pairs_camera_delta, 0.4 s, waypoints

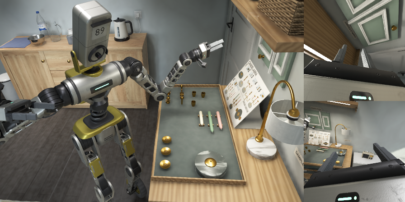R -374 35 785, 100 5 -5, -6 26 -97, 110. L 379 -316 1263, 91 -39 -11, 19 19 96, 46. Base. Camera 983, -6 -81 -58

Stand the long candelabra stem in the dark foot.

R: position x=+0 y=+0 z=+0 | L: position x=+4 y=+73 z=+102 rotation rx=-5.4 ry=-18.2 rz=+15.7
